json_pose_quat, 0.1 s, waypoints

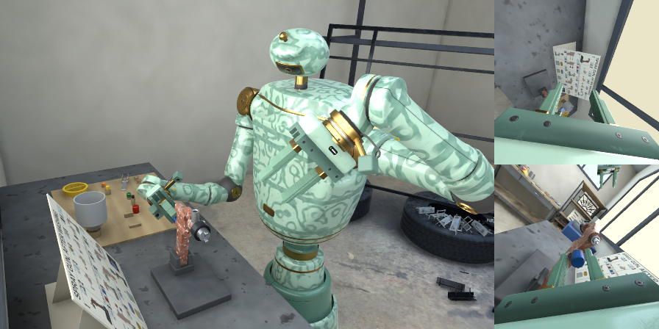R 458 1 171, 1 100 1, 55 -1 84, 32. L 439 402 435, 62 -35 -71, 69 -18 70, 52. Base. Camera 805 868 708, -51 -78 -37, -85 53 4
{"right": {"position": [0.458, 0.001, 0.171], "rotation": [0.202, -0.204, -0.673, -0.681], "gripper": 0.032}, "left": {"position": [0.439, 0.402, 0.435], "rotation": [0.348, 0.751, 0.538, 0.161], "gripper": 0.052}, "base": [0.000, 0.000, 0.000]}

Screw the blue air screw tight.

{"right": {"rotation": [0.079, -0.079, -0.699, -0.706], "gripper": 0.000}, "left": {"rotation": [0.350, 0.750, 0.539, 0.159]}}
